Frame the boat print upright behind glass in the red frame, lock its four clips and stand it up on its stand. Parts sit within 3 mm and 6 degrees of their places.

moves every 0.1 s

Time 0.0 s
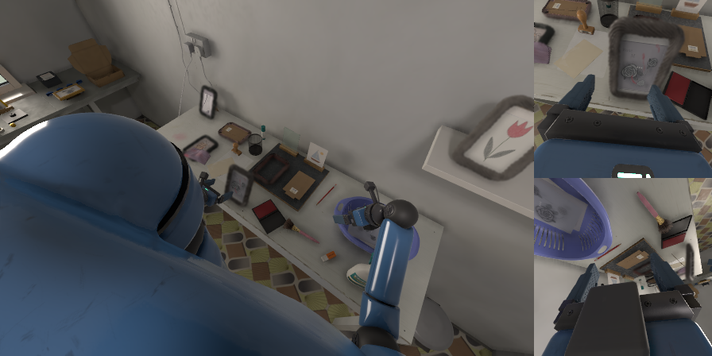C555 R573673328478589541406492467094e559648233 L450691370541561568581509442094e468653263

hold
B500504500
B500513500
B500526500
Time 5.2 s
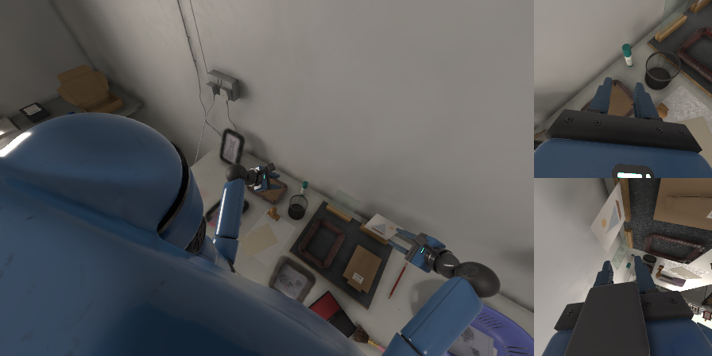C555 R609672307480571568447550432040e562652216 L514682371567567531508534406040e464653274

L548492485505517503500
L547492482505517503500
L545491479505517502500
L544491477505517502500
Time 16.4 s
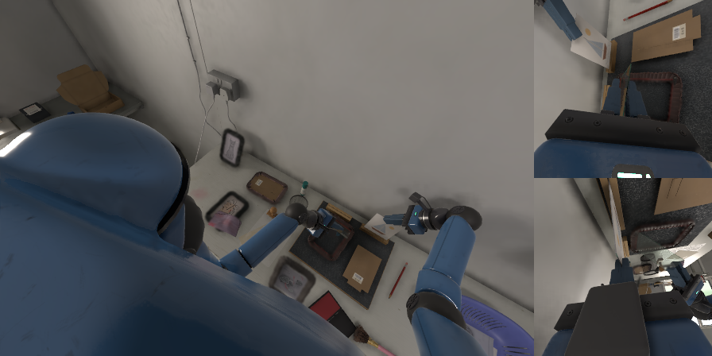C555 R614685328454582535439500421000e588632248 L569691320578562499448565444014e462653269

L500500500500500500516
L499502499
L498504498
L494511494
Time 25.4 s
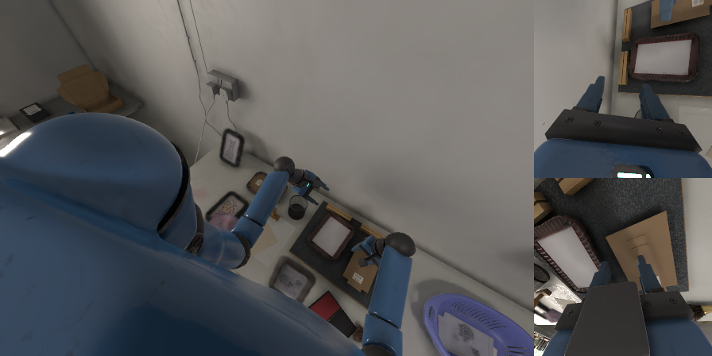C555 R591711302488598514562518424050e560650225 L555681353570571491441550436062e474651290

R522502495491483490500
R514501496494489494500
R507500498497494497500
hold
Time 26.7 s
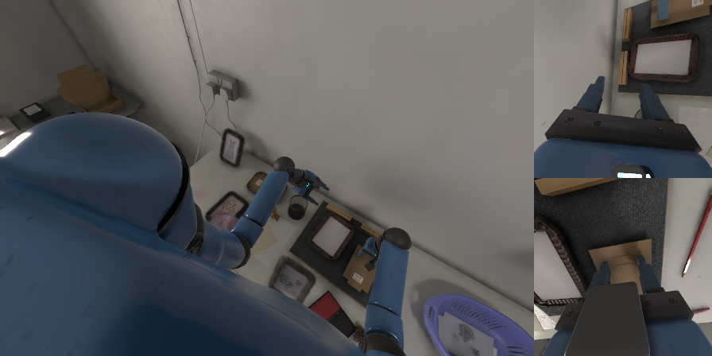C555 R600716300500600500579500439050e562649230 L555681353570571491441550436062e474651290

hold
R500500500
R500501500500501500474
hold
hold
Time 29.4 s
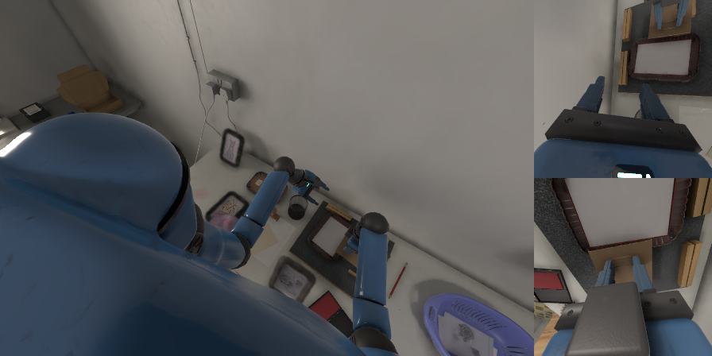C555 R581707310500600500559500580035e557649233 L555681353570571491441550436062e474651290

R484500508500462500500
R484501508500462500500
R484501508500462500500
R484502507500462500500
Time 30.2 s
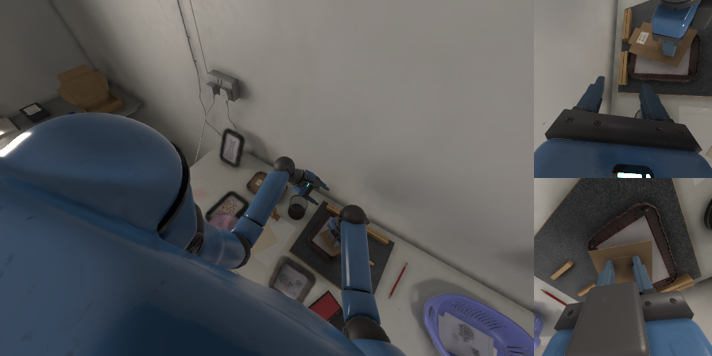C555 R567709316500600500455500589035e554647238 L555681353570571491441550436062e474651290

R488502505501472501500
R491502504500479500500
R495501502500486499500
R497500501500493500500
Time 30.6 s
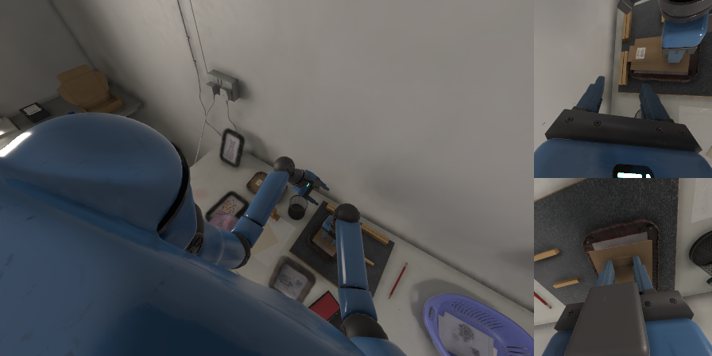C555 R563710318500600500428500569035e553647239 L555681353570571491441550436062e474651290

R499500500
hold
hold
R500500500502500497500
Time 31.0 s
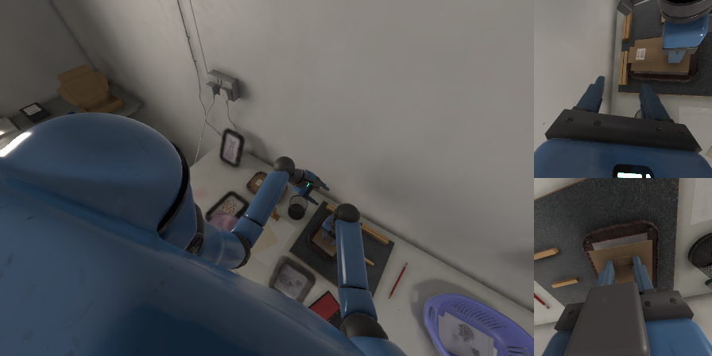C555 R563710318500600500427500568035e553647239 L555681353570571491441550436062e474651289

R499501500504500495500
R499505499503500497500
R500509499
R500510500
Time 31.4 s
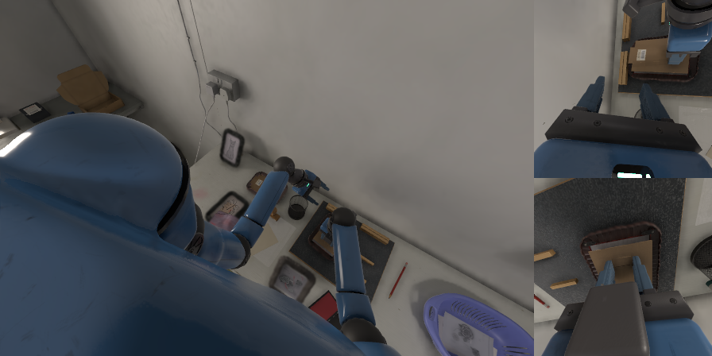C555 R563713318504600503426500568035e552648237 L555681353570571491441550436062e474651290

R500508501
R500506500
R500505500
R500503499
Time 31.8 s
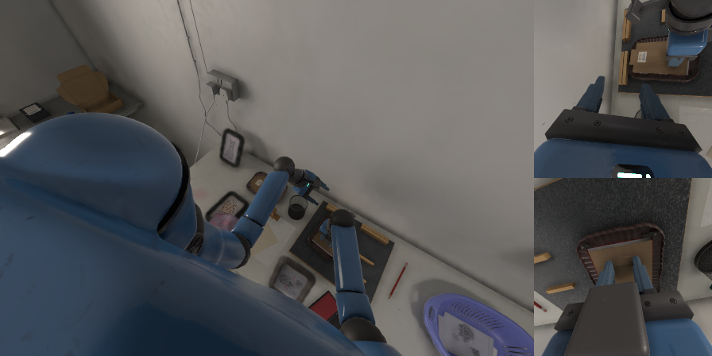C555 R563716318503600503426500568035e552647237 L555681353570571491441550436062e474651289

R500501500
R499500499
R499500499
R499500498
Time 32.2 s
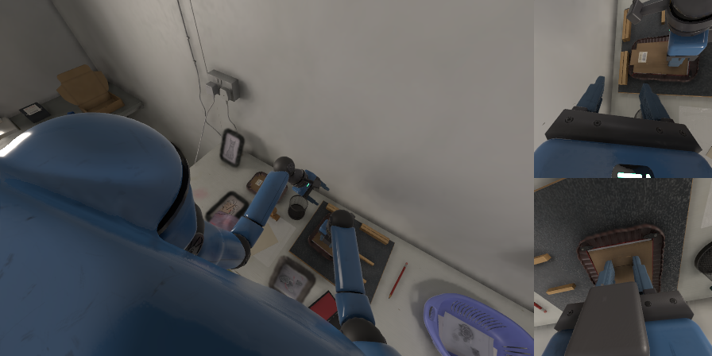C555 R563717318503600503426500568035e552647237 L555681353570571491441550436062e474651290

hold
R499500499
R499501500499500501500
R500501500498500502500
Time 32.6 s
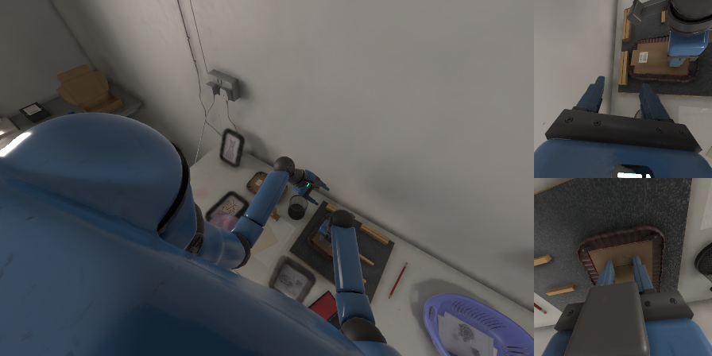C555 R562717318502600502426500568035e552647237 L555681353570571491441550436062e474651290

R500501500498500502515
hold
R500501499
R500501499500500500500
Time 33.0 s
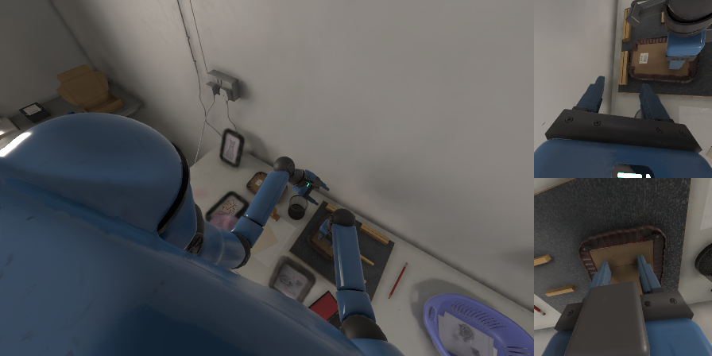C555 R562717318501600501426500568050e552647238 L555681353570571491441550436062e474651290

hold
hold
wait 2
R500491499500502500509
R500483499500505500500
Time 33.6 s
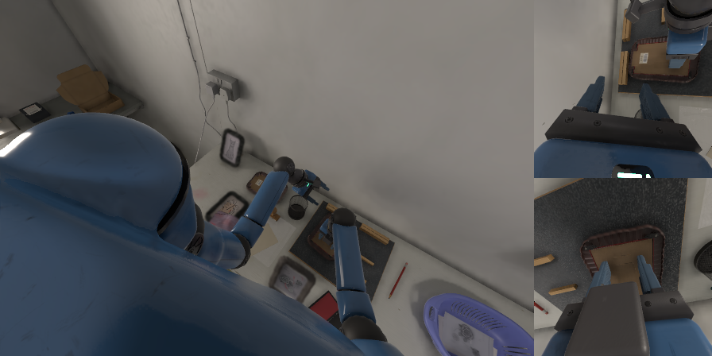C555 R562714317501600501428500569050e552647238 L555681353570571491441550436062e474651289

R501487498500512501500
R502496496500521502500
R503499494501531502500
R504500494501538503500
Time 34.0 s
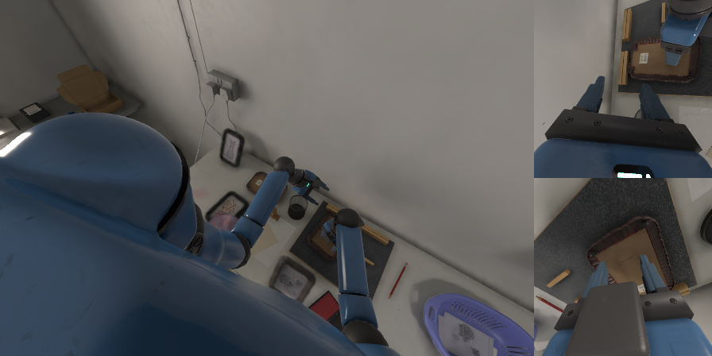C555 R563712315498600502459498591059e553648236 L555681353570571491441550436062e474651289

R505500493500542504500
R505500492500544504500
R504500492500545503500
R504500492499545504500 L500501500500501501496
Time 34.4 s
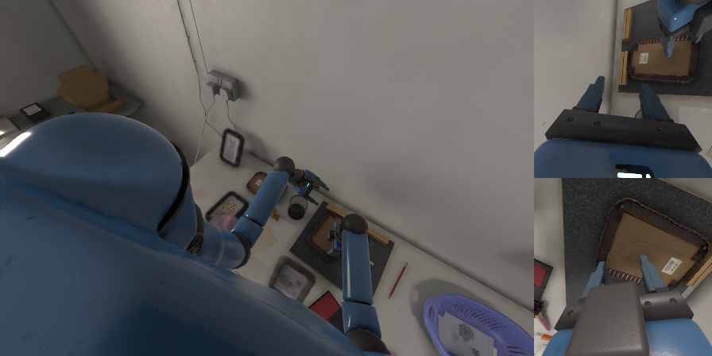C555 R565712312495600504526497597059e553649231 L555681353570571491441550436062e474651290

R504499492499545505500 L503507498502506504500
R504500492499545505500 L508515496504511507500
R505500492498545505500 L513525493505518511500
R505500492498545506500 L516533491507524515500
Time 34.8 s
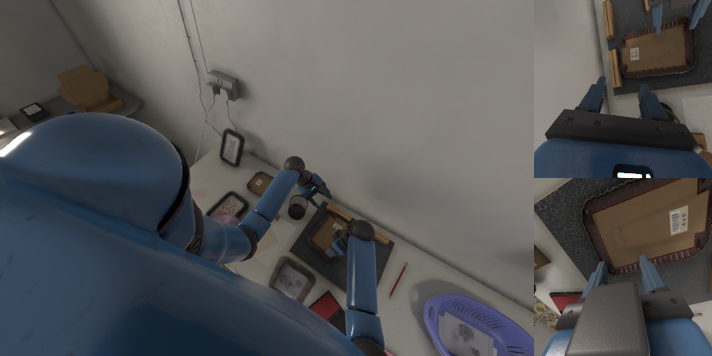C555 R568712309491599508582503557059e554651227 L559690351556581482423544454058e479649294

R505501492498543506500 L518539490509529518500
R505500493498541506500 L519542490510531520500
R503499494498535505500 L517538491510528519500
R502500495498528504500 L514531493508523515500
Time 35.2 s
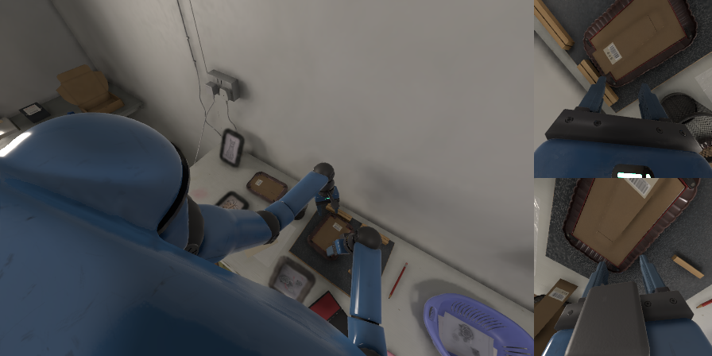C555 R569712305488599511599512503059e553652222 L567707346522595477402522499058e495641303

R502502497499519503500 L509523495505516511500
R501505498499511502500 L504517497504510507500
R499504499500505501500 L501509499502505503500
R499501500500502500500
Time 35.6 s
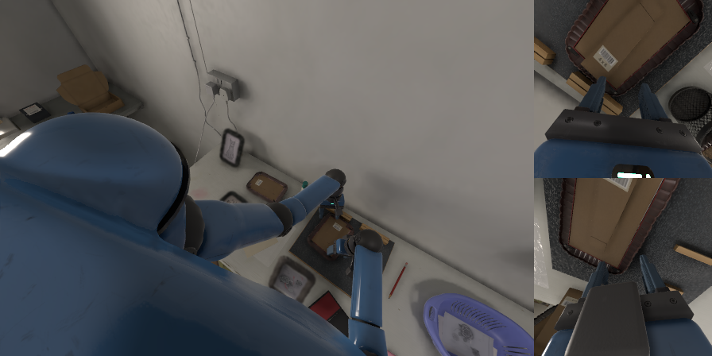C555 R569714305487598512598515487059e553652221 L569713345510597479402513513058e505635307

hold
hold
R499503500 L500504500500500499500
R499507500500500499500 L500508501
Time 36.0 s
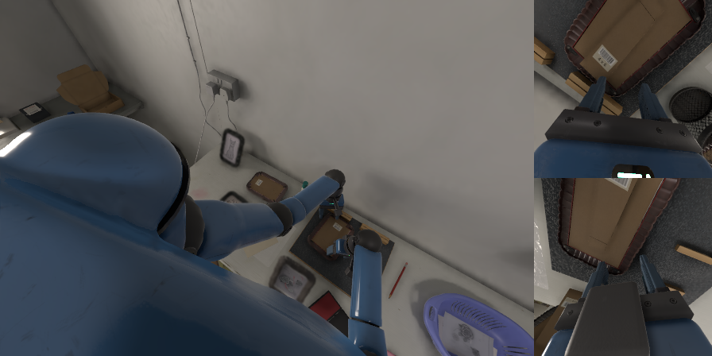C555 R569715305487599512598514487059e554652222 L569715345511597479402514513058e505635307

R499508501 L500508501500500499500
R499506500 L501506500
R500504500 L500504500
R500503500 L500502500
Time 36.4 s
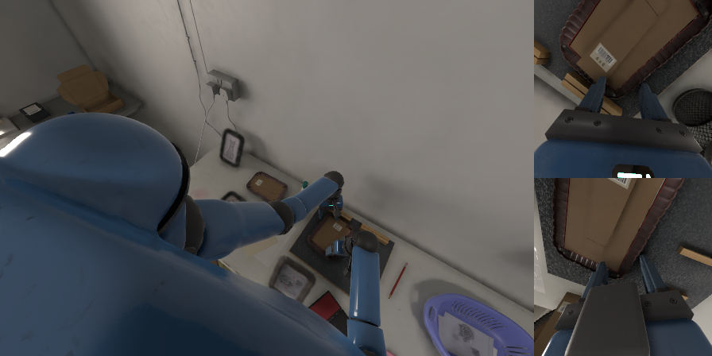C555 R569717305488599512598513487059e554652222 L569717345512597479402515513058e506634308

L500501500
hold
hold
R500500500501500500492 L500500500500500500491
R499500500
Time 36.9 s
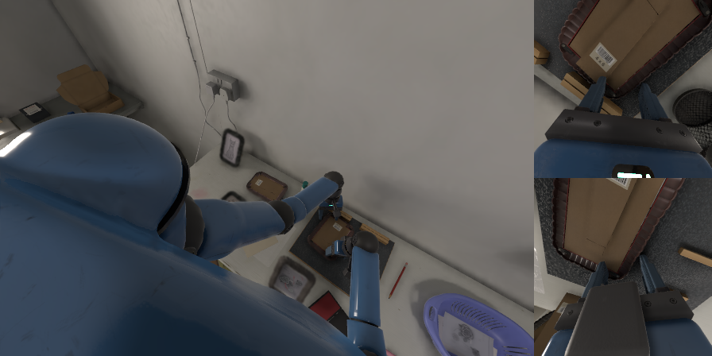C555 R569718305488598513598514487059e553652222 L569717346512597479402515513058e506634308

R499500499
hold
hold
hold
R498500502 L502500498
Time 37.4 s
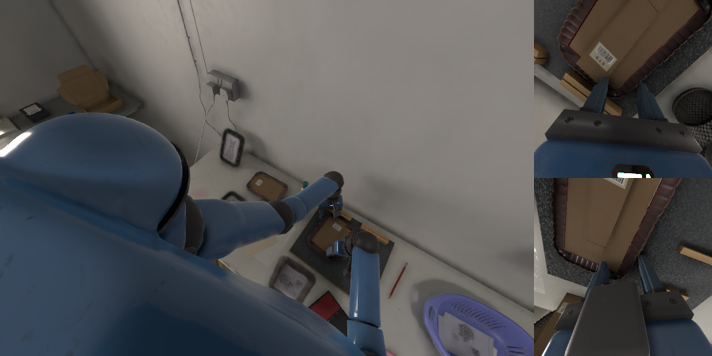C555 R569718305488599512598513485053e553652221 L569717346511597479402514514051e506634308

R497500503500499500496 L503500497
R496500504500500500492 L504500495499500500495
R496500505501500500500 L504500494499502500500
R496500506502501500490 L504500493499504499490
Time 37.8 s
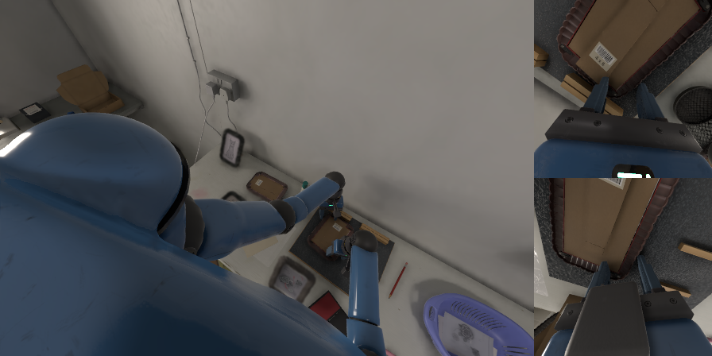C555 R569718305489599511597513480050e553652222 L569717346510598480403513518049e507633308

R497500507503502501500 L503499493498505499500
R498500507503502500490 L503499493498505499490
R498500507503503500490 L502500494498504499500
R498500507503502500490 L502500494498503500490
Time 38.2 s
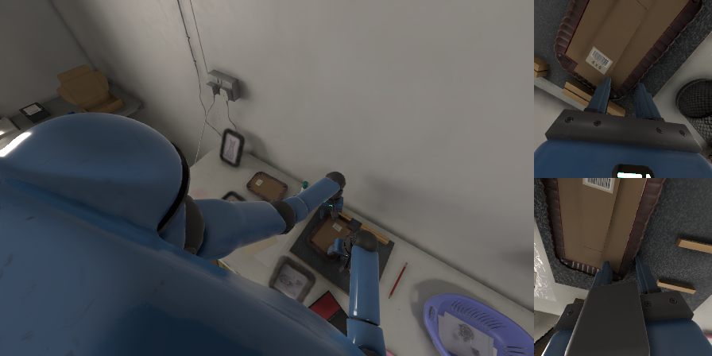C555 R570718306489599512594514470043e554652222 L569717345508598480405514528042e507633308

R499500506503500499490 L502500494497502500490
R498499506503499499490 L503499494497500500490
R497499506503498499490 L503499495498498500490
hold
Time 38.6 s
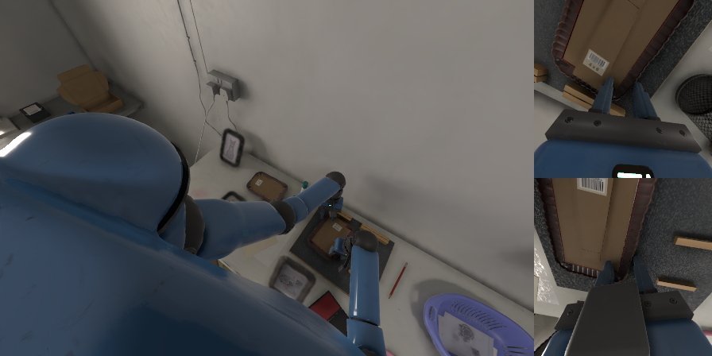C555 R570717305491599512593512466037e554652222 L568717345507598480406513533035e507633308

L504500494497497500500
hold
R496500506503496500490 L504500494497497500492
hold
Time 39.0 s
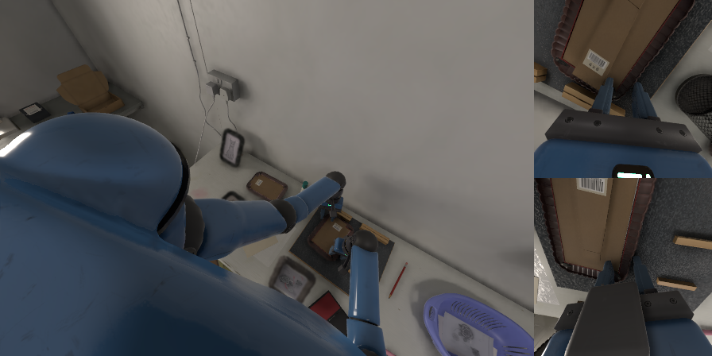C555 R570717305491599511593512466037e554652222 L568717345507598479406513533035e507633308

hold
R498500505 L503500495
R499500504504495500511 L502500496498497499513
L502500496
hold
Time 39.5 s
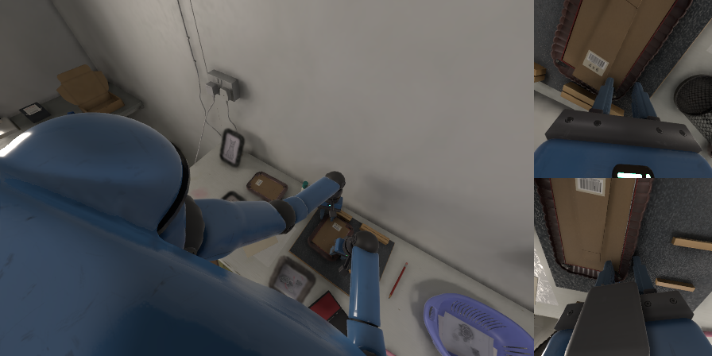C555 R571717306492599513593512467036e554652222 L568717345507598479406513532041e507633308

R497500503502496501500
hold
L500500500
R500498501501499500511 L500498500499500500511
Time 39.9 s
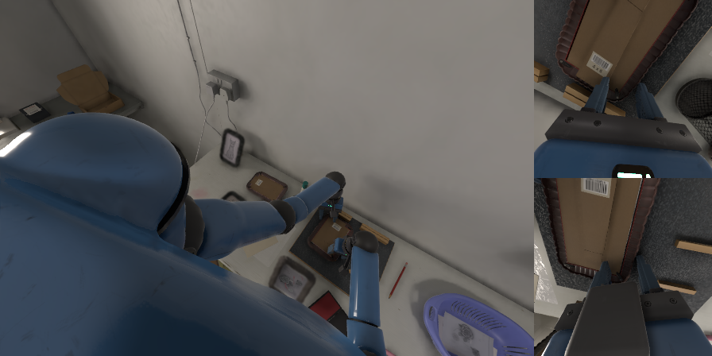C555 R570717306490599514594514470048e553652221 L568717344508597478406514530048e507633308

R500491501500500500500 L499491499
R502484502499503501500 L498484498501503499500
R507487508498511503500 L492488492502511497500
R513495513496519504500 L487495486504519496500
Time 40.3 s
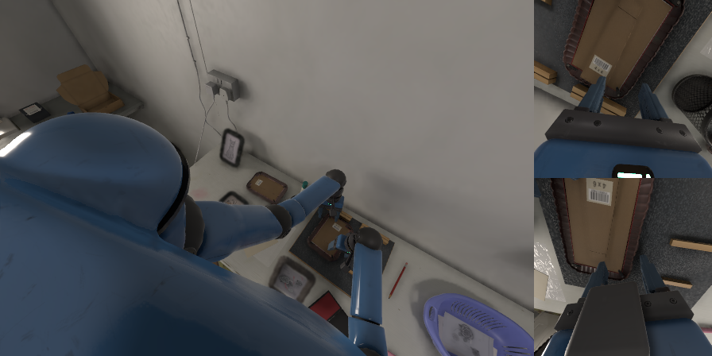C555 R572713308489599513591515462059e554651224 L567712343508597478409516538059e503637305

R518498519494527506500 L481499480506527494500
R522499524493533508500 L477500476507533493500
R524499526493536508500 L476501474507536492500
R524499525493536508500 L476501474507537492500
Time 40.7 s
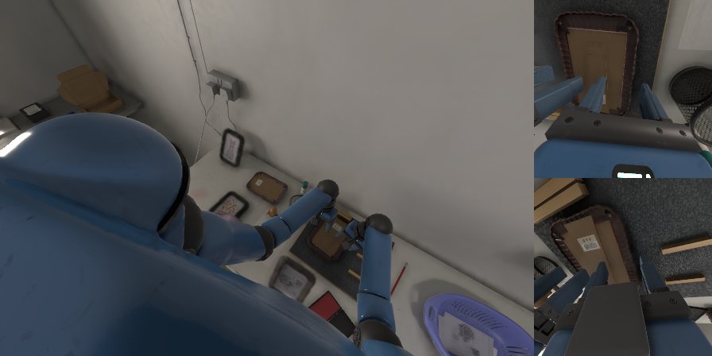C555 R581712318484598510561518423059e561646238 L557712333510598485439518577059e490647292

R521498522494532507500 L479501477506532493500
R517499517495525505500 L483501482505525495500
R511502511496517503500 L488503488503517497500
R506504507498510502500 L493505493502510498500
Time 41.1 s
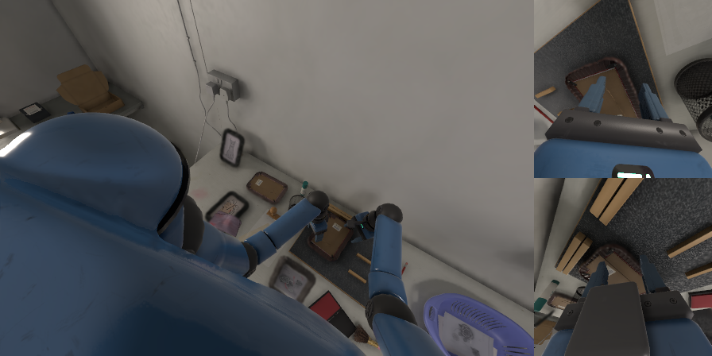C555 R589713326479597509525514404059e569639249 L550713325513598488475515596059e479651283

R503503504500505501500 L497504497501505499500
L500501499
hold
hold
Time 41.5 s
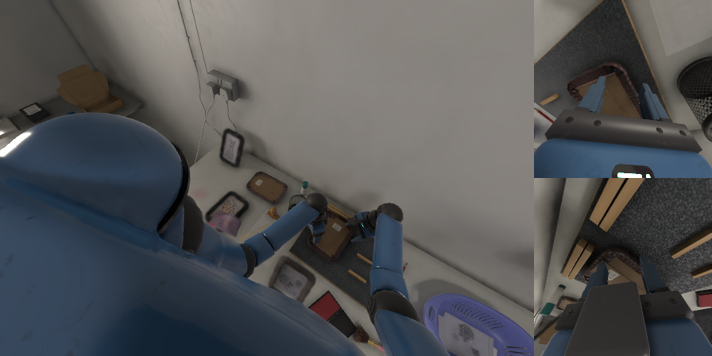C555 R589713327479597510521514403059e569638250 L549714324513598488479514597059e478652282

R499504499500497500500 L499501497500498500500
R498507499499496500500 L498503494500496500500
R498504500 L498504495
R499501500500499500500 L499505498
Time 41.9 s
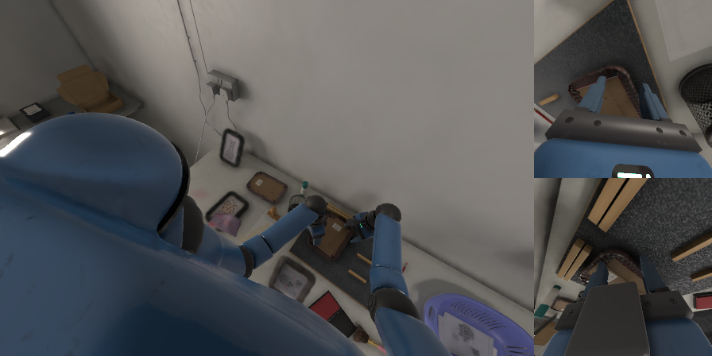C555 R589715327478597508524513404059e570638251 L549715322513598489476514596059e477652281

R500503500 L500505500
R500505500 L500505500
R500504500 L500504500
R500503499 L500503500
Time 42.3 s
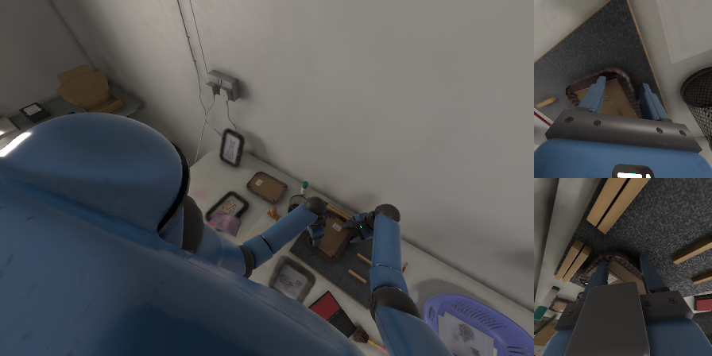C555 R589717327478597508525513404059e570637252 L548717322513598489476514596059e477652281

hold
R500500500 L500500500
R500500500500500500491 L500500500500500500491
hold
hold
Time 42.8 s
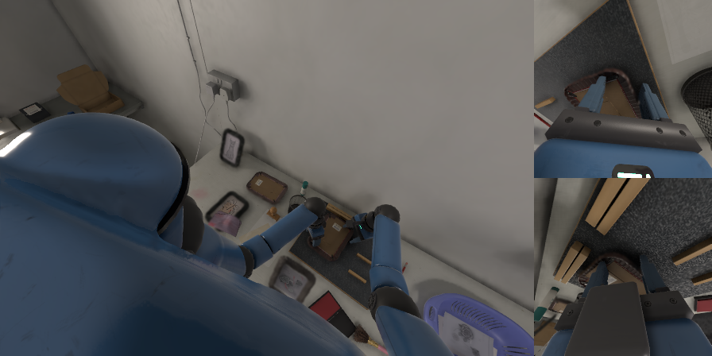C555 R589717327478597508525514404055e570637252 L549718322513598489476514596059e477652281

R499500500
hold
hold
hold
R498500502 L503499497500501499500
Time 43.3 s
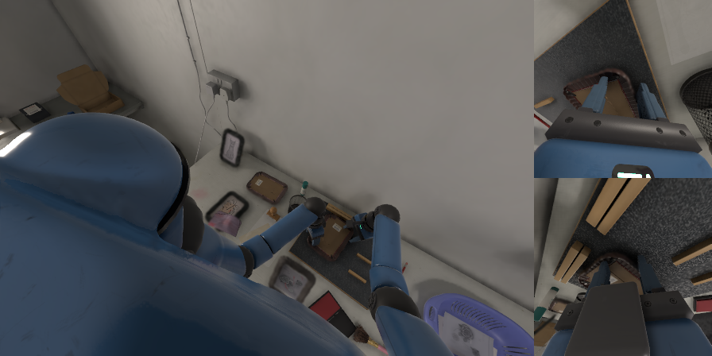C555 R589717326478597508525513404051e570637252 L548718323513599489475514596053e477652281

R496500503500500500494 L504499496500501499493
R495500503501499500500 L505499497500499499500
R494500504501497501490 L506499497500499499490
R493500503500495501500 L507499497500498498500
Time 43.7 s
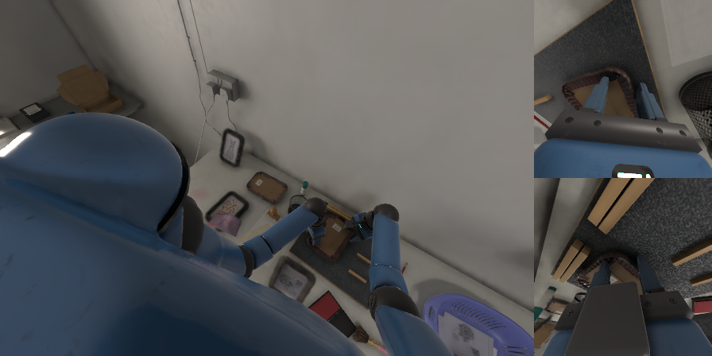C555 R589717327479598507529513405049e570637253 L549718323512599490470514594049e478652281

R493500503501495502490 L507499497500497498490
R493500502501496502490 L507499499500497497490
R493500501500497502490 L507499499500498497490
R494500501500498502490 L506499499501499497490
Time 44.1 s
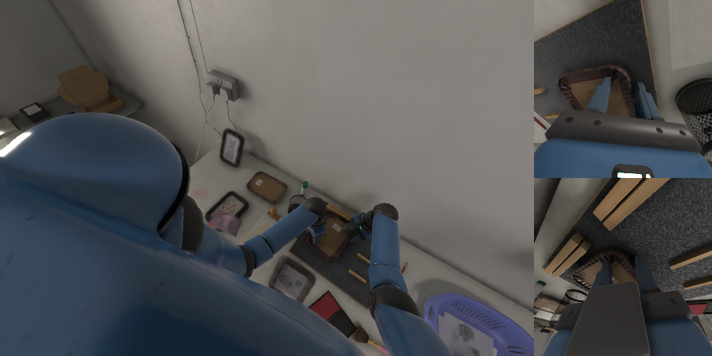C555 R588717326479598505540513409042e570637253 L549718323513599490460514591042e478652281

R494500502500499503490 L506499498501500497490
R494500502499501503490 L506499498501502497490
hold
hold
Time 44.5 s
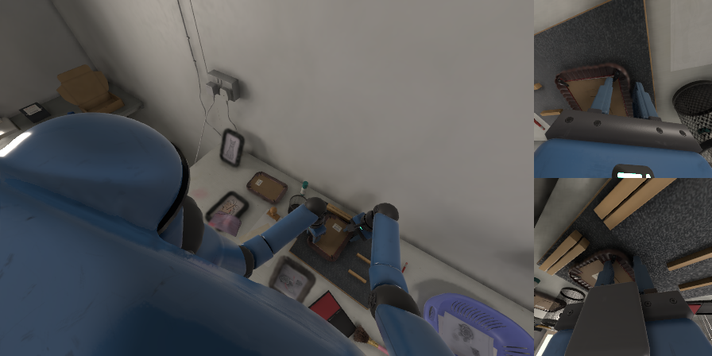C555 R589717325479598504543513411037e570637253 L549718324513599491457514589037e477652281

R494500504500503502500
L506499497500503497490
R494500504500504502490
hold
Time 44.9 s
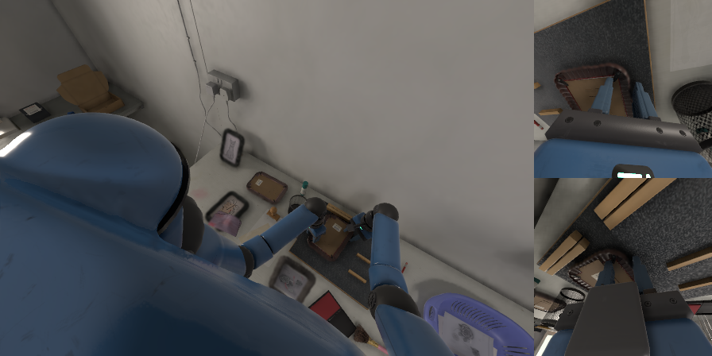C555 R589717325480598504543513411035e570637253 L549718324513599492456513589036e477652281

R493500504500503503500
hold
hold
R495500503 L505499497
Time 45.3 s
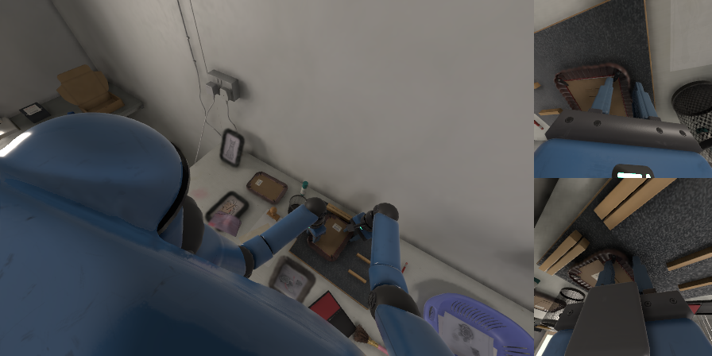C555 R589717325479598504544513411035e570637253 L549717324513599492456513589036e477652281

R496500502500503503513 L504499498500505497512
R496500502
hold
hold
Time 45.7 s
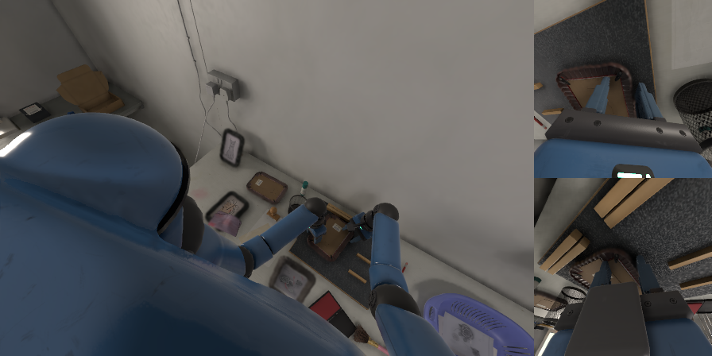C555 R588717326478597504542513410048e570636253 L550717324515599492458514590048e477652281

hold
hold
R499500500500501500500 L501498500
R499496500 L502486501
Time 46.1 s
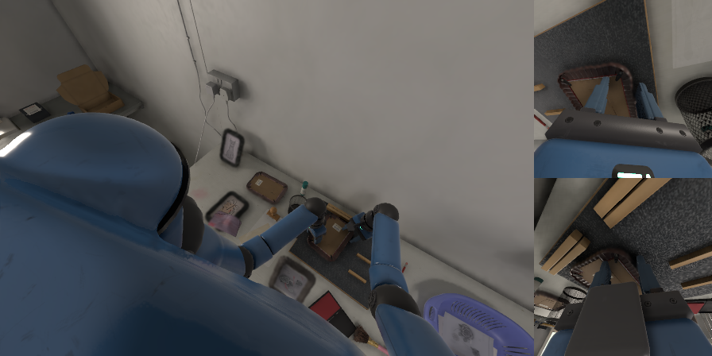C555 R588717325477597504541514410048e570636253 L550716323515598491460514590048e477652281

R499491500 L503471503499500499514
R499487500 L503459506498497499500
R498487499501500499507 L502455508497493498500
R494492498503497494500 L500458510492484496500
